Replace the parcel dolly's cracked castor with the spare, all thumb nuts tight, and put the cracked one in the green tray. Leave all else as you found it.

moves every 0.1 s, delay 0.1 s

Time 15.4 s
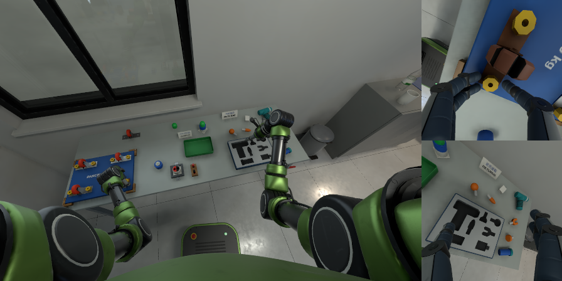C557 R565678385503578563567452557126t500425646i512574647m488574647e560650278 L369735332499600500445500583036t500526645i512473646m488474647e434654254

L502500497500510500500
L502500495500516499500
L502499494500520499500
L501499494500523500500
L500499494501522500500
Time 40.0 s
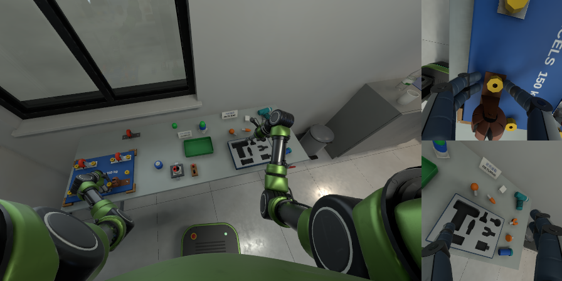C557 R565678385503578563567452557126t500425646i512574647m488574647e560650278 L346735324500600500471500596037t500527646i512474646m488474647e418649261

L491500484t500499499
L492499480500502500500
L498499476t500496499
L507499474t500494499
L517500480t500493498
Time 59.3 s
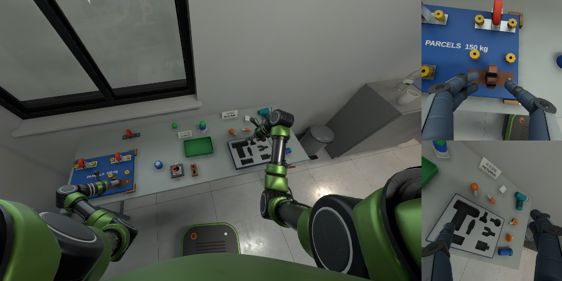C557 R565678385503578563567452557126t500425646i512574647m488574647e560650278 L359721324489587549598500522044t500531645i512470647m488470646e422652254

L499511504
hold
hold
hold
hold
L501499499t500495500i500505500m500504500
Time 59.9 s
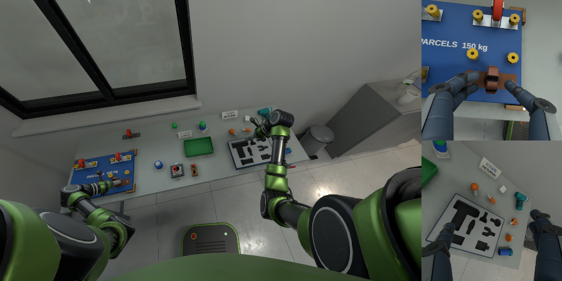C557 R565678385503578563567452557126t500425646i512574647m488574647e560650278 L358725326489587549598500522044t500531645i512470647m488470646e419651256

hold
Lt500495500i500505500m500505500
Lt500495500i500505500m500504500
Lt500495500i500505500m500504500
Lt500495500i500505500m500504500
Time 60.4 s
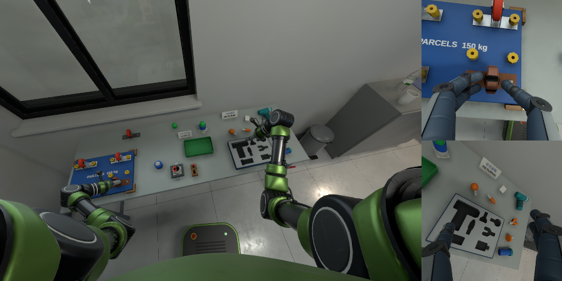C557 R565678385503578563567452557126t500425646i512574647m488574647e560650278 L358725326489587549598500522031t500524645i512477647m488475646e420651256

Lt500495500i500505500m500504500
Lt500495500i500505500m500504500
Lt500495500i500505500m500504500
Lt500495500i500505500m500504500
Lt500501500i500501500m500504500
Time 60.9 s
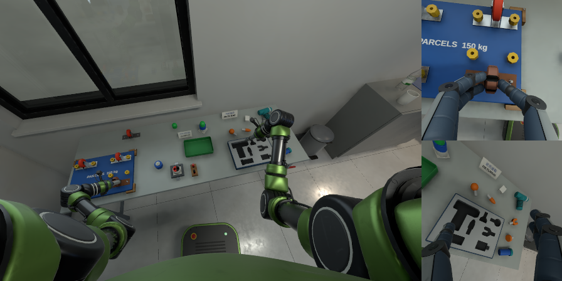C557 R565678385503578563567452557126t500425646i512574647m488574647e560650278 L358725326489587549598500522019t500517646i512483647m488481646e420651256

Li500500499m500504500
Lt500495498i500505498m500502499
Lt500486495i500511496m500508497
Lt500479491i500517494m500513495
Lt500479490i500518493m500515494
L500495499
L500488499t500480491m500515494
L500478499502500501500i500518493
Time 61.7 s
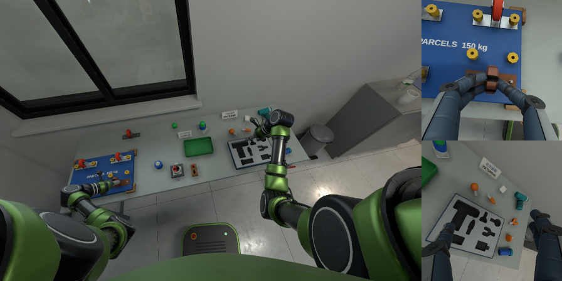C557 R565678385503578563567452557126t500425646i512574647m488574647e560650278 L358725326489587548598500522014t500515645i512484646m488483646e420651255

L501468499505500501500
L505458500508500502500
L511448503511500502500
L524452511510500502500
L539466520507501502500
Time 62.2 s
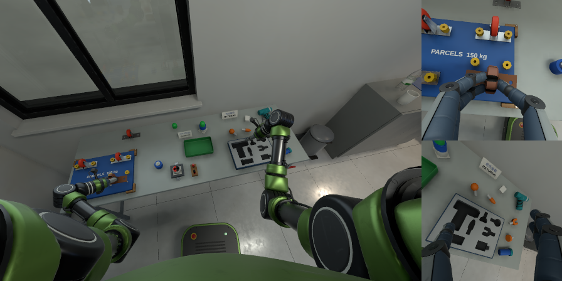C557 R565678385503578563567452557126t500425646i512574647m488574647e560650278 L360712326488583555598500522014t500515645i512484647m488483646e425652252

L553482528
L559492532
L561496533
L562498533
L562499533
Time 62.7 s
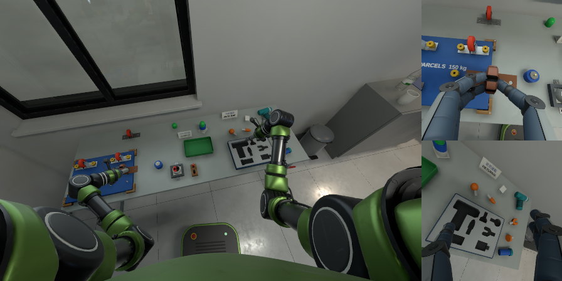C557 R565678385503578563567452557126t500425646i512574647m488574647e560650278 L379703338487580559598501521014t500515645i512484647m488483646e437655248

L562499533501501499500
L561499533500501499500
L561499533
L561499534
L561499534
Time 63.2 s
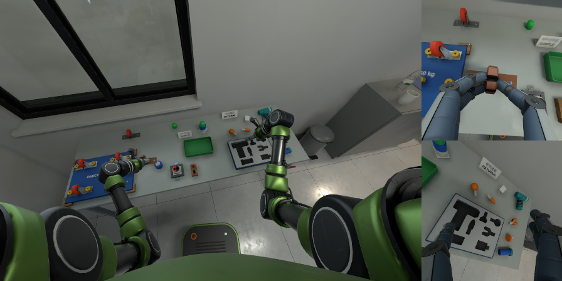C557 R565678385503578563567452557126t500425646i512574647m488574647e560650278 L404703352487580559598500521014t500515645i512484647m488483646e443655244

L561498533500501500500
L561498533
L561498534
L562499534501501499500
L562499533
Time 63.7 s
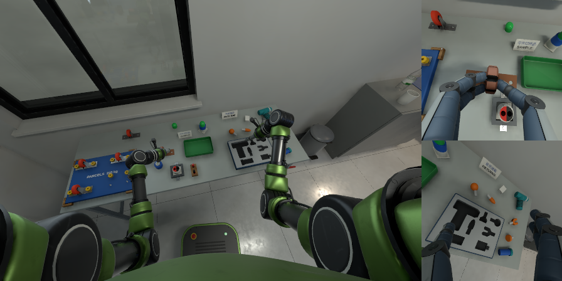C557 R564678385503578563567452557126t500425646i512574647m488574647e560650278 L430703366487580558598501520014t500515645i512484647m488483646e443655247

L561499533500501499500
L561498533
L561498534500501500500
L561499533500502500500
L561500533
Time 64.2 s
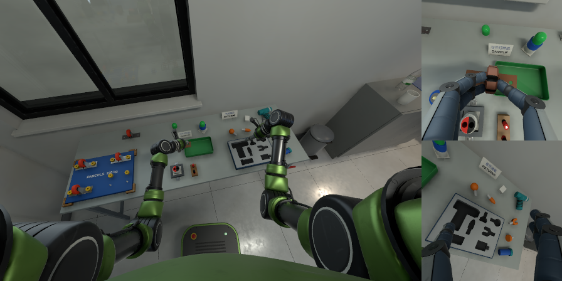C557 R564678385503578563567452557126t500425646i512574647m488574647e559650278 L455703381488581558598500520014t500515645i512484647m488483646e444654258

L556508530498501499500
L547521526495501498500
L534530518493500498500
L519533510492500498500
L508526503494500498500
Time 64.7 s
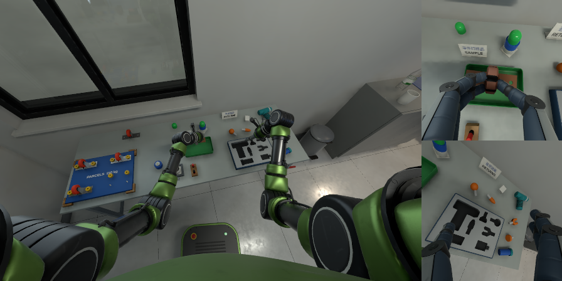C557 R564678385503578563567452557126t500425646i512574647m488574647e559650278 L477709393490584554598500518014t500515645i512484647m488483646e450649275

hold
hold
L499500498t500481492i500519492
hold
hold
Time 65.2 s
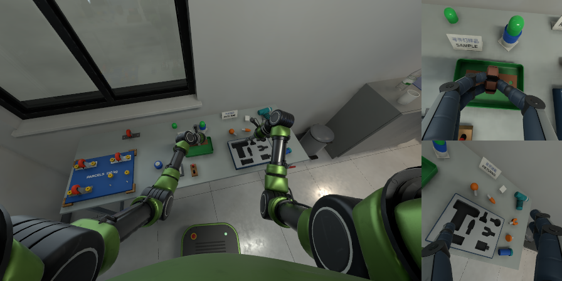C557 R564678384503578563567452557126t500425646i512574647m488574647e559650278 L479716394491586549598500518014t500515645i512484647m488483646e451647280

hold
hold
hold
L499499499
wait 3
L499507497
L499517496500499501500
L499526494500498501500
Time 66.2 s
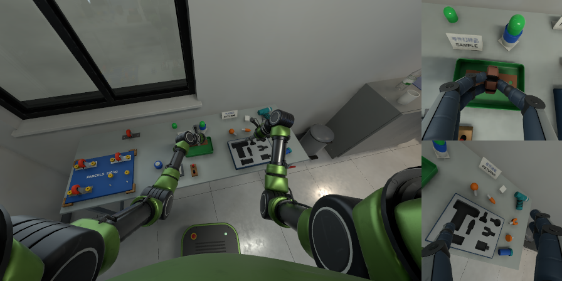C557 R564678384503578563567452557126t500425646i512574647m488574647e559650278 L479718394491586549598500518014t500515645i512484647m488483646e451646280

L500529493500497501500
L500524494
L499518496
hold
L499504498
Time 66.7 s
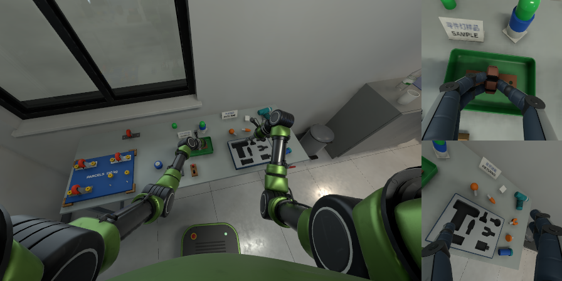C557 R564678384503578563567452557126t500425646i512574647m488574647e559650278 L479728392489586549598501521014t500515645i512484647m488483646e452645282

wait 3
L500499499t500486494i500515494m500512496
Lt500495498i500505498m500504499
Lt500501500i500499500m500499500
Lt500502500i500498500m500498500
Lt500503500i500497500m500497500
Lt500504500i500496500m500496500
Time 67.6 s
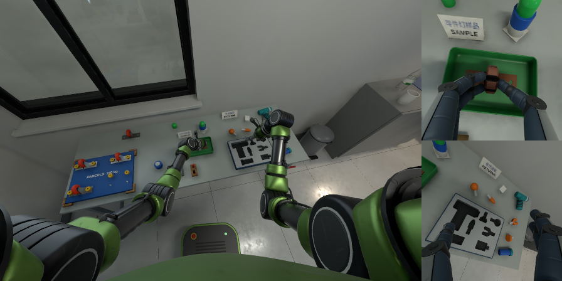C557 R564678384503578563567452557126t500425646i512574647m488574647e559650278 L479729392489586549598501521019t500518645i512482647m488481646e452645283

Lt500512500i500488500m500488500
Lt500511500m500491500
Lt500508500m500493500
Lt500504500i500497500
hold
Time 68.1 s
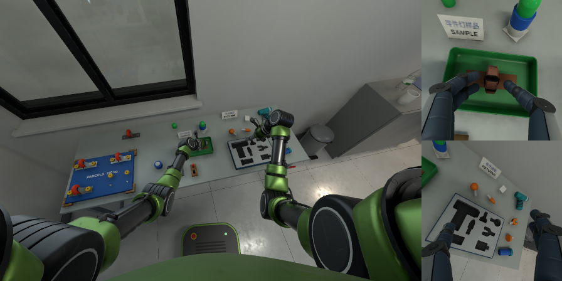C557 R564678385503578563567452557126t500425646i512574647m488574647e559650278 L479729392489586549598501521043t500530645i512470647m488471646e452645283

hold
L500497499
L500488496
L500477492
L495463486
L486456482
L467463482
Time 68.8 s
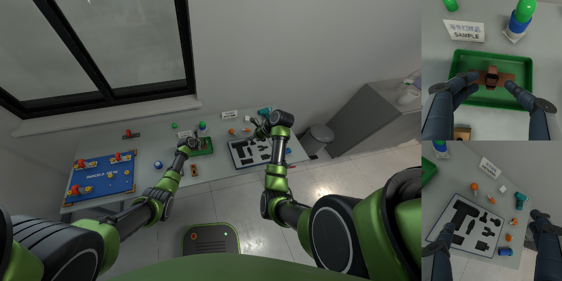C557 R564678384503578563567452557126t500425646i512574647m488574647e559650278 L479723390489586549598501521044t500531645i512470647m488470646e451647278

L448478484
L436491487
L431497488
L429499489
L429499489500499500500
